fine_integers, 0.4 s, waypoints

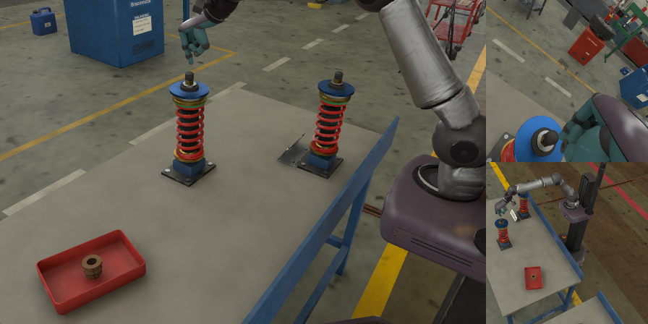R 746 6 1102, 0 0 -100, 100 -1 0, 0, tips 22 44 81, 17 50 125, 6 44 75, -10 40 66, -23 39 59. Base. Camera 65 869 1502, 42 -72 -55, -84 -54 7
74642,606,110232,-22304,-22086,-2,0,2156,4399,8063,1683,5003,12504,600,4381,7473,-985,4017,6635,-2260,3884,5941,0,0,0

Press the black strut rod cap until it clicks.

67721,763,115903,-22304,-22085,20,0,2159,4468,8076,1709,4750,12455,601,4381,7463,-987,4007,6664,-2248,3849,5986,13,6,-4
